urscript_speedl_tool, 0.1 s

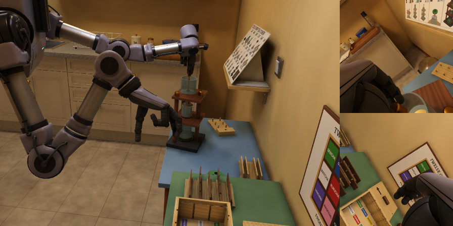R -17 377 701, 13 95 -28, 98 -8 17, 90, tips 15 -5 124, 25 99 125, 5 99 125, -11 40 66, -27 38 59. L 121 393 1411, 0 100 0, -13 0 -99, 14, tips 15 -32 125, 22 -61 126, 5 -61 126, -11 -40 66, -27 -38 59. Base. Camera 792, 2 40 91, 100 -5 0

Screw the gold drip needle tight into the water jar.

speedl(in_tool([0.000, 0.000, 0.000, 0.00, 0.00, 0.00]), a=5) # right
rq_move(17) # right
set_thumb([0.000, 0.000, 0.000]) # right
set_index([0.000, 0.000, 0.000]) # right
set_middle([0.000, 0.000, 0.000]) # right
set_ring([0.000, 0.000, 0.000]) # right
set_little([0.000, 0.000, 0.000]) # right
speedl(in_tool([0.001, 0.004, 0.012, -0.01, -0.01, 1.80]), a=5) # left
rq_move(255) # left
set_thumb([0.010, -0.063, -0.030]) # left
set_index([0.006, 0.045, -0.020]) # left
set_middle([0.000, 0.016, -0.020]) # left
set_ring([0.000, 0.000, 0.000]) # left
set_little([0.000, 0.000, 0.000]) # left
set_base([0.000, 0.000, 0.00])
